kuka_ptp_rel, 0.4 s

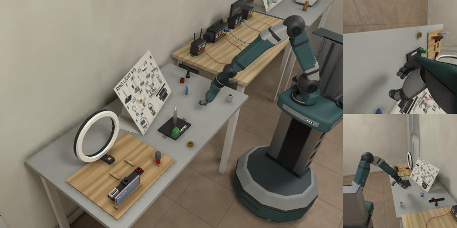R joints 44 23 119 6 -81, 412 -388 86, -17 -67 -72, 86 27 -44, 44, tips 15 17 124, 21 76 126, 4 76 125. Torso joints 519. Base. Camera 1494 499 1148, -52 -55 -65, -75 66 3

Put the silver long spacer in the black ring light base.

PTP_REL {A1 1.61, A2 2.80, A3 -8.11, A4 20.74, A5 -7.03}
GRIP(44.7)
